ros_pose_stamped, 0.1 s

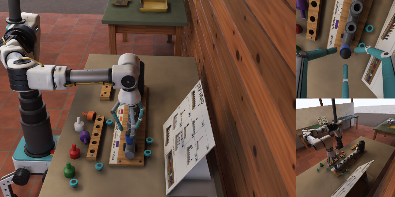R 581 -494 159, 0 1 -100, 96 -26 0, 53, tips 0 -33 199, 29 17 199, -28 16 199. Base. Camera 652 -1530 1024, 0 83 -56, 100 2 2
pose: {position: {x: 0.5805, y: -0.4939, z: 0.1592}, orientation: {x: -0.795, y: -0.607, z: -0.002, w: 0.003}}
gripper: {position: 0.0530}
thumb: {thumb_x: 0.0000, thumb_y: -0.0327, thumb_z: 0.1992}
index: {index_x: 0.0289, index_y: 0.0167, index_z: 0.1990}
middle: {middle_x: -0.0283, middle_y: 0.0161, middle_z: 0.1995}
base: {forward: 0.0000, left: 0.0000, turn_left: 0.000}

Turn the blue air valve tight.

pose: {position: {x: 0.5812, y: -0.4939, z: 0.1375}, orientation: {x: -0.795, y: -0.607, z: -0.002, w: 0.002}}
gripper: {position: 0.0456}
thumb: {thumb_x: 0.0000, thumb_y: -0.0288, thumb_z: 0.1992}
index: {index_x: 0.0249, index_y: 0.0147, index_z: 0.1990}
middle: {middle_x: -0.0243, middle_y: 0.0141, middle_z: 0.1995}
base: {forward: -0.0001, left: 0.0001, turn_left: 0.000}
